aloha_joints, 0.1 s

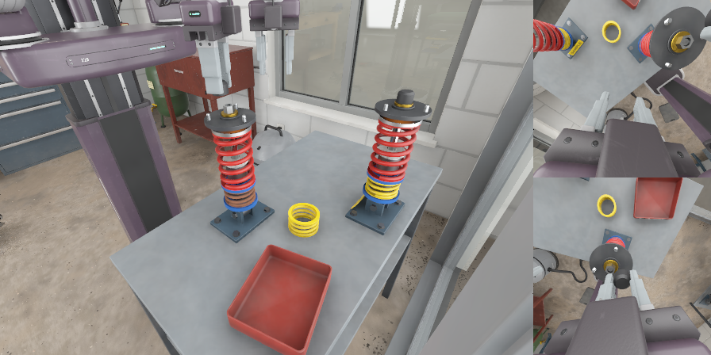R joints -27 35 9 91 0 45 0, 453 15 353, -1 -1 -100, 47 -89 0, 29. L joints -2 26 13 104 0 36 -52, 446 179 347, 0 0 -100, -80 -59 0, 46. Torso joints 822. Base. Camera 838 -279 479, -57 59 -57, 74 67 -4
[-0.028, 0.452, 0.235, 1.822, 0.003, 0.634, -0.908, 0.49, -0.478, 0.615, 0.160, 1.585, -0.002, 0.792, -0.005, 0.31, 0.822, 0.000, 0.000, 0.000]

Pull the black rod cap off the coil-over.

[-0.080, 0.446, 0.230, 1.816, 0.004, 0.652, -1.014, 0.49, -0.374, 0.639, 0.175, 1.576, -0.003, 0.761, -0.003, 0.20, 0.822, 0.000, 0.000, 0.000]
